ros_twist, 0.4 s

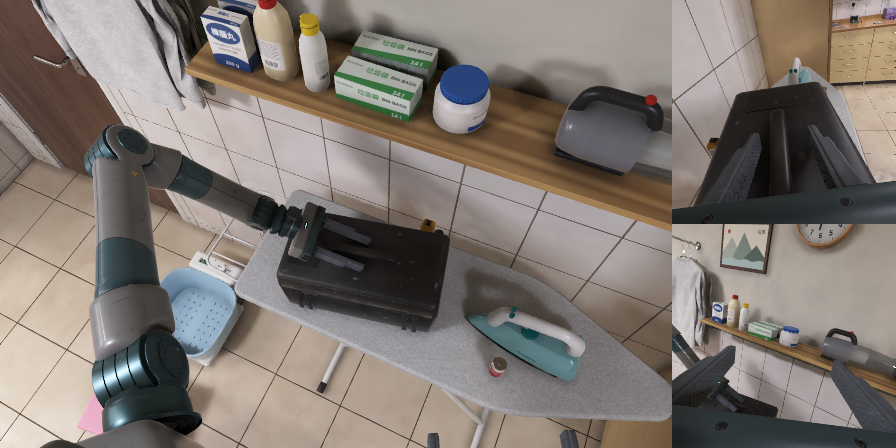R 479 -31 1602, 33 94 -7, 95 -32 4, 128. L 499 494 1079, 76 -51 -41, -55 -83 0, 62. Camera 331 -66 2216, 10 50 -86, 94 -32 -7

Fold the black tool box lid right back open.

right_twist: {linear: {x: 0.001, y: 0.001, z: 0.000}, angular: {x: 0.00, y: 0.00, z: 0.00}}
right_gripper: {position: 0.128}
left_twist: {linear: {x: 0.000, y: 0.001, z: -0.002}, angular: {x: 0.00, y: 0.00, z: 0.00}}
left_gripper: {position: 0.018}
